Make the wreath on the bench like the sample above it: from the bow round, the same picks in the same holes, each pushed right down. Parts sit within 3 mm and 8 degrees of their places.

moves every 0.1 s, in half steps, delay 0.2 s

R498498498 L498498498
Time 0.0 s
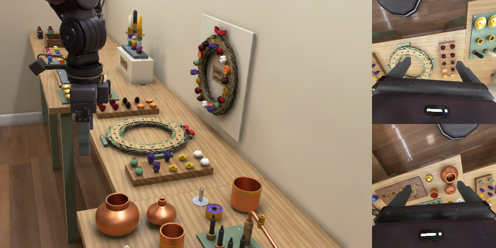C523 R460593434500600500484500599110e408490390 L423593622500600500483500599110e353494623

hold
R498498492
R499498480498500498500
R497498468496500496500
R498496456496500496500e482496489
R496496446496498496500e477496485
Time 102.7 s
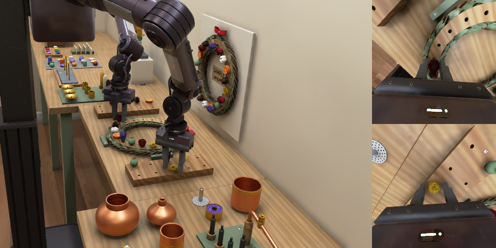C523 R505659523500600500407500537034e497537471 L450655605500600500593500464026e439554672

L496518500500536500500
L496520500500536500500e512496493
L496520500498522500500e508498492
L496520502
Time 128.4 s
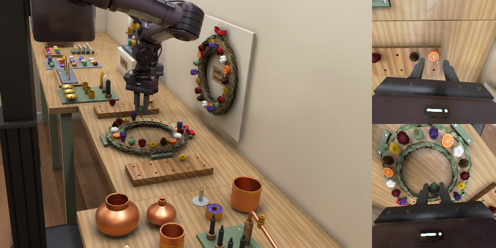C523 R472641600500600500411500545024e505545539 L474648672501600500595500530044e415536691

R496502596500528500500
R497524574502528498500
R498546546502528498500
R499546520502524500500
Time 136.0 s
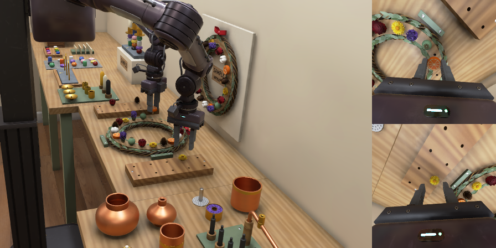C523 R513648541500600500409500542042e502539479 L482649624500600500555500584031e438549675

hold
L498510502
L496520504
L496522504
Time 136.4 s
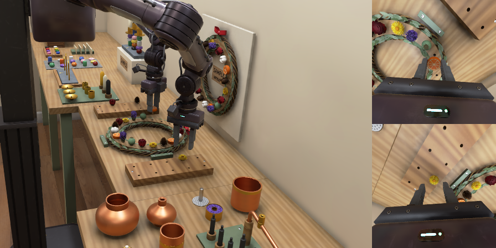C523 R513648541500600500409500542042e502539479 L482650624500600500555500584031e438550675

L498518502
L498514500
L498508498500498500500
L498506500500484500500
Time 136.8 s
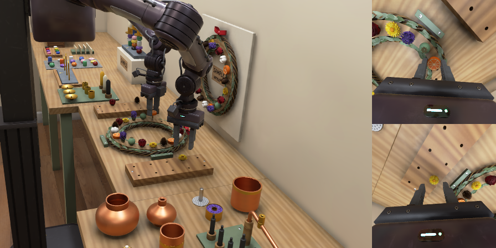C523 R513648542500600500409500542042e502539479 L481655624500600500555500584031e438552674

L498506500500468500500
L496506500500462500500e498508498
L498508500500462498500
L498510500500464500500
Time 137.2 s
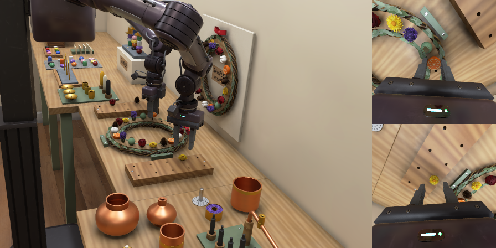C523 R513648542500600500409500542042e502539479 L481656624500600500537500593031e438553674

L498512500498462500500
L498514500498462500500
L498516500500464500500
L498516500500478500500
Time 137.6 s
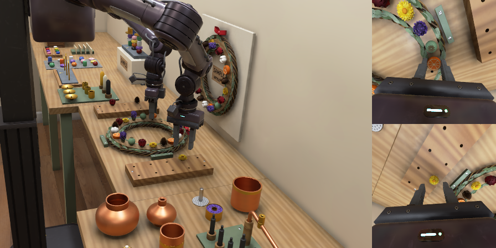C523 R513647542500600500409500542042e502539479 L481657624500600500509500600031e436556673

L498516500
L498518500
L498518500
L496518500
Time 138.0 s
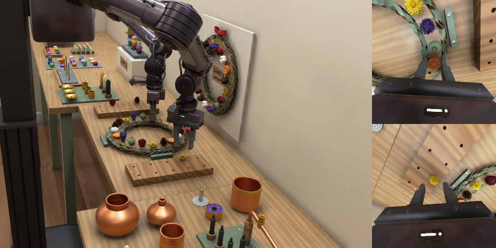C523 R513648542500600500409500542042e502539480 L482659624500600500499500600031e436558673

L496518500
hold
hold
hold
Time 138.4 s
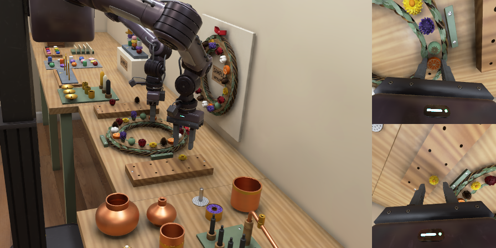C523 R513648541500600500409500542042e502539480 L482660624500600500499500600031e436558672

L496508500500500500513
L496502500
L496500500
R498498500
hold
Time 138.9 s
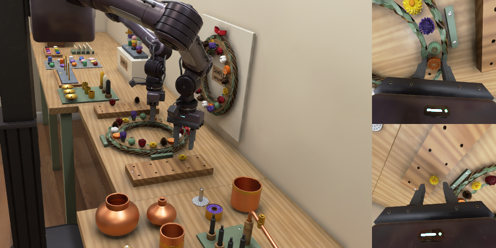C523 R513648542500600500409500542042e502539479 L482660624500600500499500600044e435558673

L496498500
hold
L498494500
L500478502e506486504
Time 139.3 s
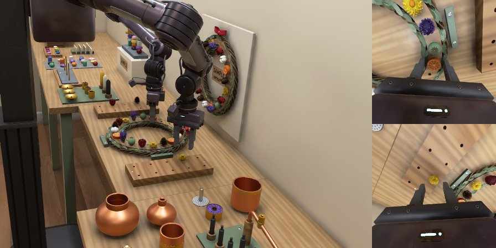C523 R513648542500600500409500542042e502539479 L481660624500600500499500600044e435558673

L496460504e501478512
L473444517500502500500e481472529
L448438532500506500494e458466546
L428456549500510500500e438466551
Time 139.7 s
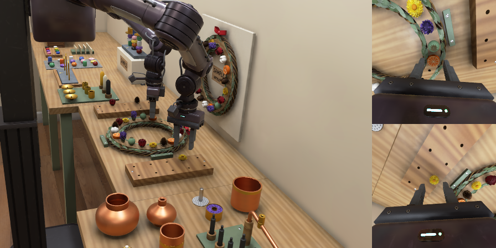C523 R513648541500600500409500542042e502539479 L479652626500600500500500600044e433554676

L415480558500510500500
L411494562500510500500
L409500560500512500500
L409500560500512500500
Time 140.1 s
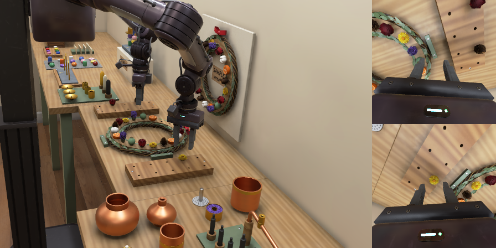C523 R513648542500600500409500542042e502539479 L462646638500600500507500600038e416546688

L411500558500510500500
L418502552500510500500
L430504547500510500500
L450506534500510500500
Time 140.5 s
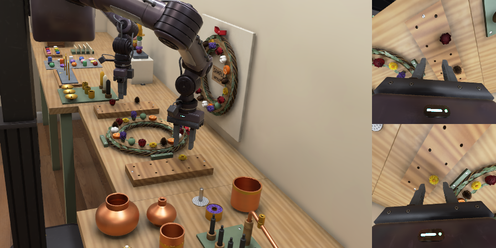C523 R513648542500600500409500542042e502539479 L443646651500600500516500599038e393538693

L469506519500508500500
L486504507
hold
hold
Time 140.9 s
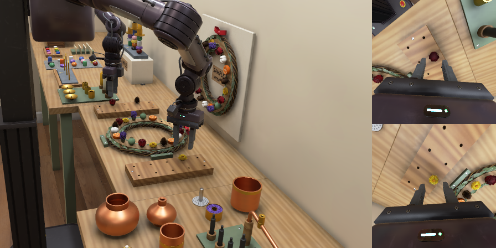C523 R513648542500600500409500542042e502539480 L435647656500600500521500598038e385535693

hold
hold
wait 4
L498518496
L498536496
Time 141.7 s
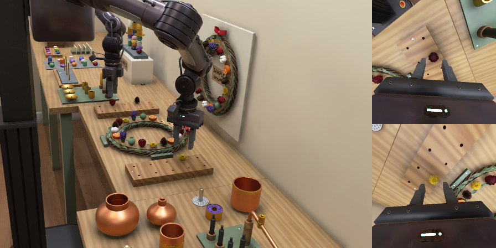C523 R513648542500600500409500542042e502539480 L435647656500600500521500598038e385535693

L496542498
L496538498
L498526498
L498514498500500500462e516504501
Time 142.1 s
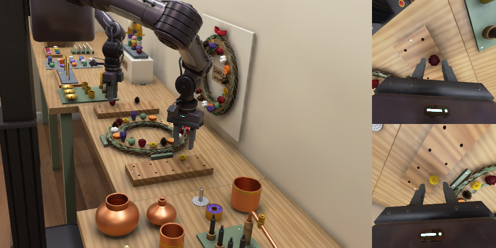C523 R513648542500600500409500542042e502539480 L435655656500600500521500598038e388539692

L498506500
L500504500
hold
hold
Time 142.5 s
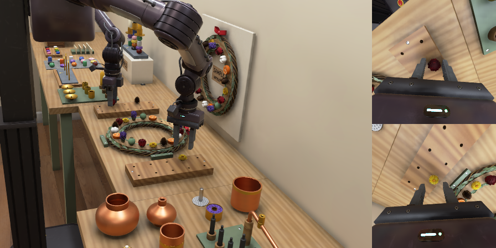C523 R513648542500600500409500542042e502539480 L435658656500600500521500598038e390539692

hold
hold
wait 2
L498480498
L498458498
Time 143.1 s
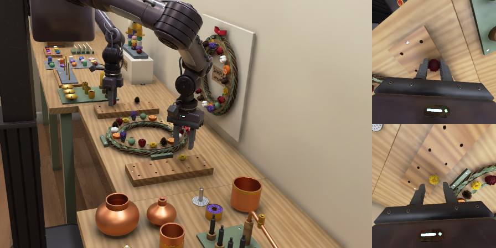C523 R513648542500600500409500542042e502539480 L435659656500600500521500598027e390539692

L502434498
L506418494500498500500
L527424481500496500500
L550444468500496500500
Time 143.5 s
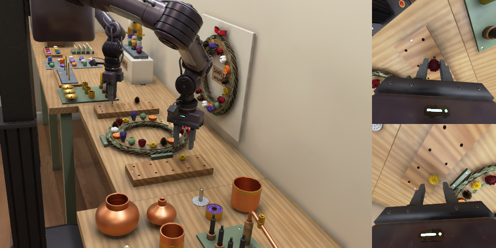C523 R513648542500600500409500542042e502539480 L435647655500600500521500598027e385534693

L570470457500496502500
L582490450
L587498446502496500500e613530487
L585500446e609526477
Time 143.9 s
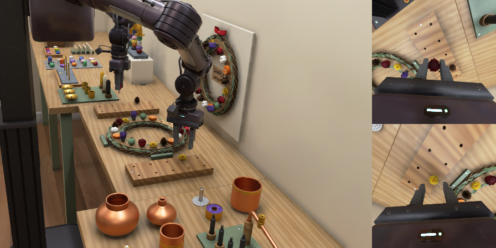C523 R513648542500600500409500542042e502539480 L448637648500600499518501598027e400539693

L582498448500496500500
L583498446
L583498446500496498500e596508456
L582500448500496498500e596494452
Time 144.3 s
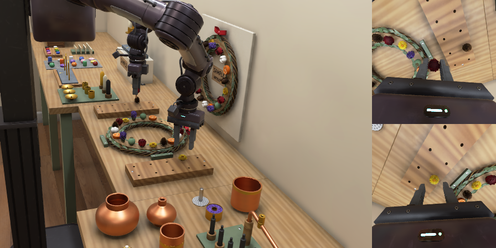C523 R513648542500600500409500542042e502539480 L467637636499600500515500599027e423544686

L582506450500496500500
L574516453500496500500
L547540470
L521558487500498498500
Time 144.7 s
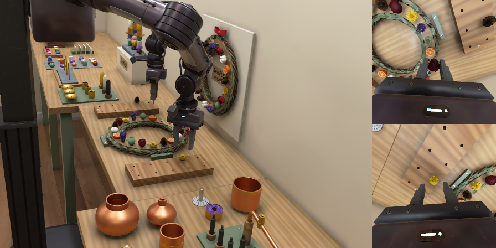C523 R513648542500600500409500542042e502539479 L486639624499600500512500599027e442545674

L504550498500496498500
L496534502
L496516502
hold
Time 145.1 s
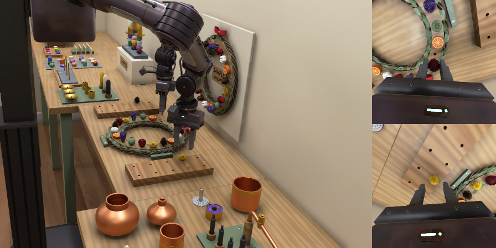C523 R513648542500600500409500542042e502539479 L491649621500600500510500600027e444551670

hold
L498498500
hold
hold
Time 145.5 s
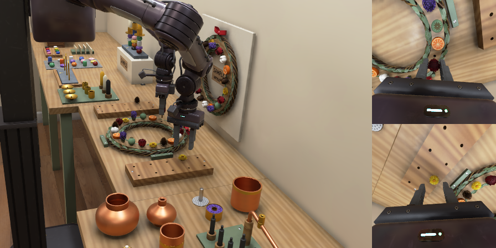C523 R513648541500600500409500542042e502539479 L491651621500600500510500600027e444551670

L496498502
hold
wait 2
L498512502
L496524504
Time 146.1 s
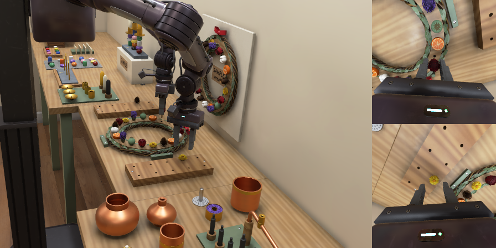C523 R513648542500600500409500542042e502539479 L491651622500600500510500600027e444551670

L496520504
L498510502500502500500
L498506500500516500500
L496506500500530498500e508492496
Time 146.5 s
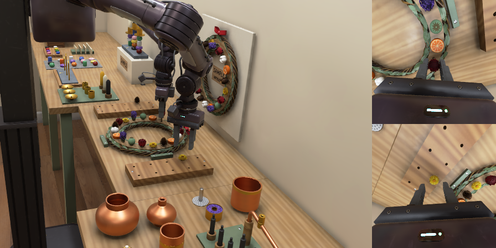C523 R513648542500600500409500542042e502539479 L491655622500600500510500599027e444553669

L498504500500536498500
L498508502500538500500
L498510502500538500500
L496514502500538500500
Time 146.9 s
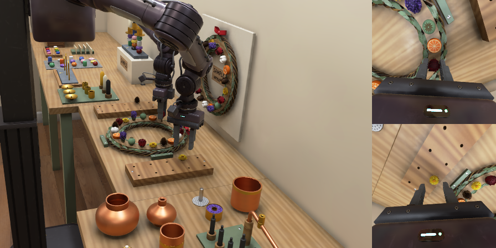C523 R513648541500600500409500542042e502539479 L491656622500600500536500593027e445551669

L496518502500538500500
L496518502500536500500
L496518502500522500500
L496518502
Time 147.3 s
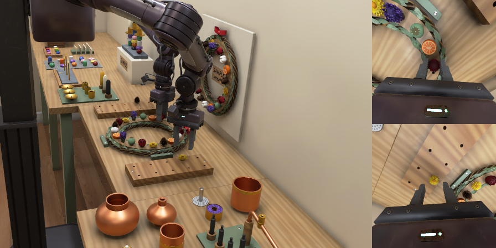C523 R513648541500600500409500542042e502539479 L491658622500600500561500580027e446550668

L496516502
L496518502
hold
hold
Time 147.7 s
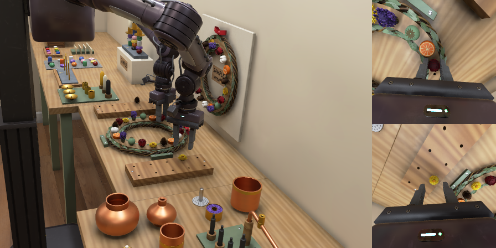C523 R513648541500600500409500542042e502539480 L491660622501600500563500577027e446551667

L496514502
hold
L496512502500498500513
L496508502e506498494
L496502502
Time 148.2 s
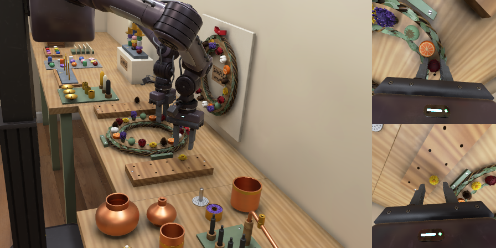C523 R513648541500600500409500542042e502539480 L491660622500600500563500577026e447551667

L496500502
hold
L496498500500500500500
hold
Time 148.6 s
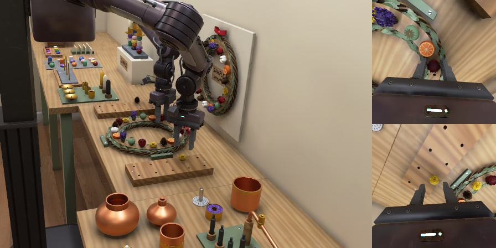C523 R513648542500600500409500542042e502539479 L491660622500600500563500578040e447550667

hold
L498494500
L498480500
L496464506
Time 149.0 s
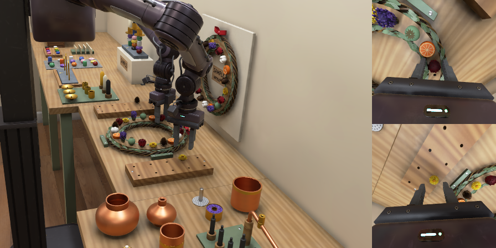C523 R513648541500600500409500542042e502539479 L491660622500600500563500578040e447550667

L481450525
L464446548
L451462570
L444482582
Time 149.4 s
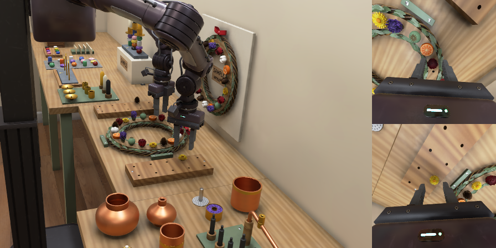C523 R513648541500600500409500542042e502539479 L487650627500600500563500578040e442544675

L440496585e434474549
L440500585500502500500
L442498585
L442500581
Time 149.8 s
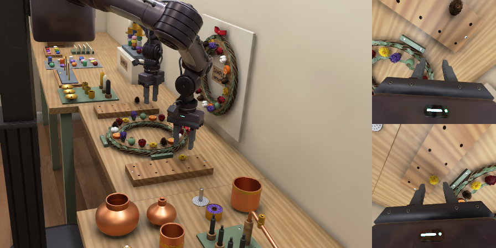C523 R513648542500600500409500542042e502539479 L475648646501600500563500577040e426538687

L449500574
L455500562
L468498547
L479498529
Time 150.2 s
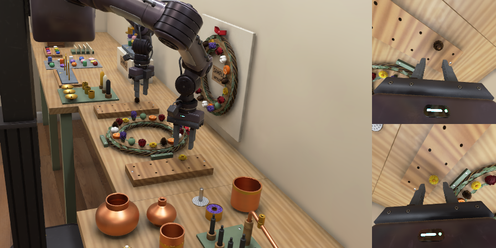C523 R513647542500600500409500542042e502539479 L463648663501600500564500577040e409535692

hold
L496500502
hold
hold
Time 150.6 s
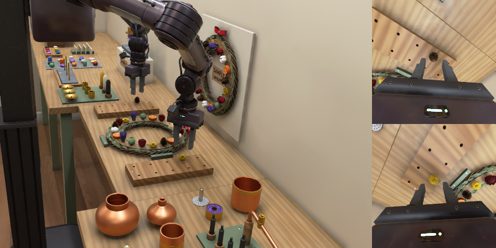C523 R513648542500600500409500542042e502539479 L461648667500600500564500577040e406534693

hold
hold
L500498498
L500498496
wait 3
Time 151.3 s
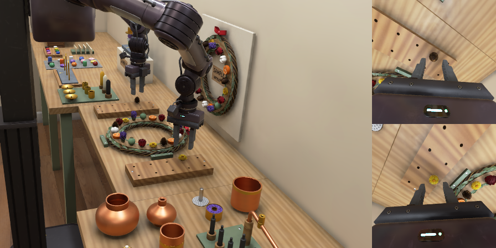C523 R513648542500600500409500542042e502539479 L461648667500600500564500577040e406534693

L498518498
L498536498
L498540500e526512493
L498536500e524512493
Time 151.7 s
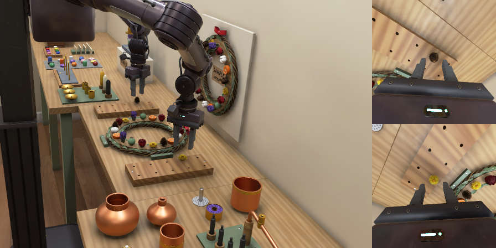C523 R513648542500600500409500542042e502539479 L461652666500600500564500577040e407536692

L498526500
L498516498500500500461
L498506500
L498502498
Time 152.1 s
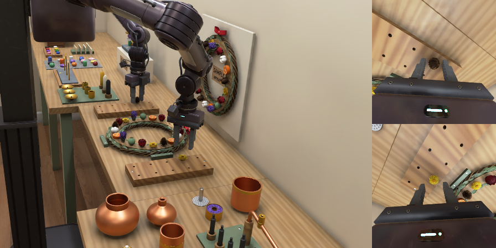C523 R513648542500600500409500542042e502539479 L461658667500600500564500577040e411538691

hold
hold
hold
hold
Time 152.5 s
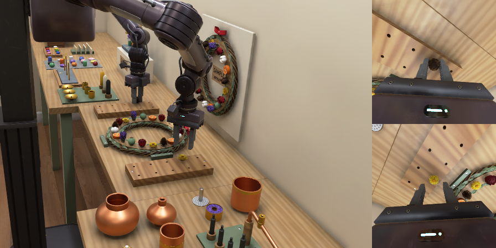C523 R513648542500600500409500542042e502539479 L461658667500600500563500577026e411538691

hold
L498482500
L498460498
L500434498500498500500
L506420490500494500500
L528438463500492500500
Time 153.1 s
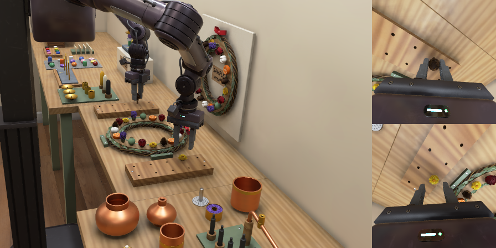C523 R513648542500600500409500542042e502539479 L461650666500600500563500578026e407535693

L547470436500492502500
L560490421500490502500e591510476
L562498419500490500500e592516468
L560498419500490500500e586520462
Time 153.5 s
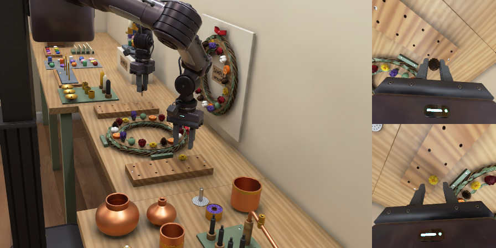C523 R513647542500600500409500542042e502539480 L470642654500600500557500582026e417534690

L558498419500490500500e584520456
L558498421500490498500
L558500421500490498500
L560498419500490500500
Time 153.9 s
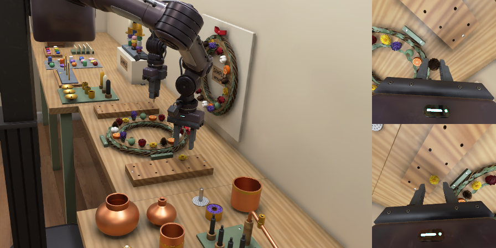C523 R513648542500600500409500542042e502539479 L484642637500600500551500586026e436539681

L558500423500490500500
L547514436500490500500
L532528453500492500500
L517530477500492498500e522516467
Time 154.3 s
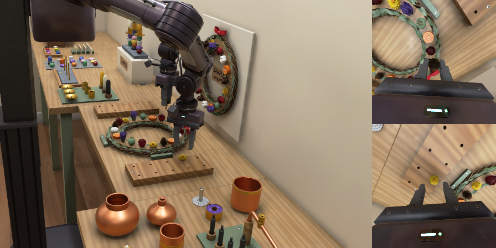C523 R513648541500600500409500542042e502539479 L497643620499600500544500590026e450543668

L504526494500494498500e509508484
L498514502
L496504502
hold
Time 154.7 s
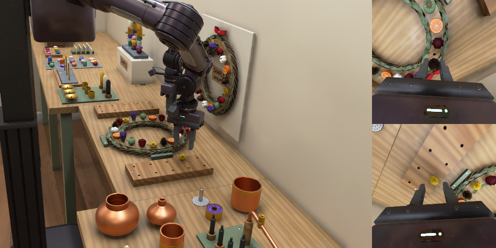C523 R513648542500600500409500542042e502539479 L499649617500600500540500592026e452546663

hold
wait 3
L496498504
hold
L498498502
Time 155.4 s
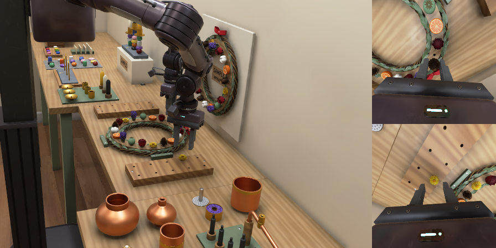C523 R513648541500600500409500542042e502539479 L499649617500600500540500592026e452546663

hold
hold
R498518500 L498510502
R498536500 L496520502
R496542502 L496522502
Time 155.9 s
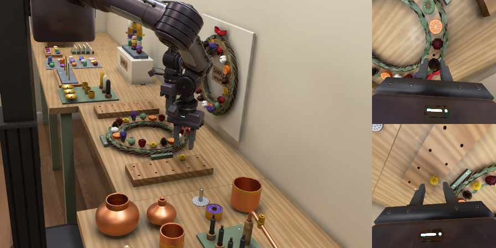C523 R513648542500600500409500542042e502540480 L499649617500600500540500592026e452546663

R498538502 L498518500
R498526502 L498514500
R498514502500500498460 L496508500500502500500
R498506500500500498460 L496506500500516500500
